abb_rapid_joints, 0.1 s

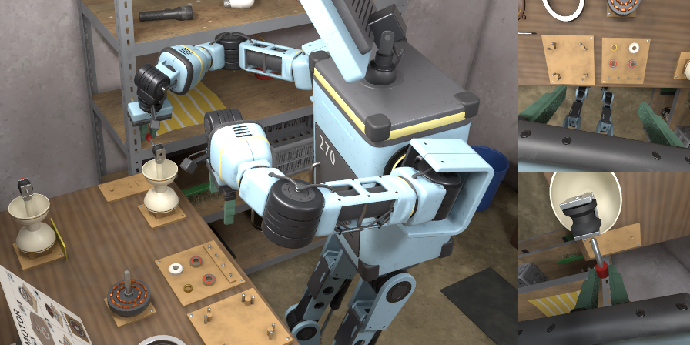R joints 82 61 -74 99 -112 101 -65, 462 -424 232, 5 -28 -96, 98 17 0, 16. L joints 107 14 -92 103 -81 88 -91, 367 -2 298, 0 0 -100, 0 -100 0, 110. Torso joints 516. Base. Camera 689 1052 1199, -29 -75 -59, -95 32 6
T_ROB_R: MoveAbsJ [82.5,60.5,-74.2,99.0,-111.8,101.1,-64.7], vmax, fine, tool0;
T_ROB_R: g_MoveTo 16.1;
T_ROB_L: MoveAbsJ [107.0,14.1,-91.7,103.2,-81.1,88.5,-91.2], vmax, fine, tool0;
T_ROB_L: g_MoveTo 110.0;
Set_torso [516.3];
Set_base [0.0,0.0,0.0];

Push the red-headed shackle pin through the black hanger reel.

T_ROB_R: MoveAbsJ [82.4,60.3,-74.1,99.5,-111.8,101.3,-64.0], vmax, fine, tool0;
T_ROB_R: g_MoveTo 0.4;
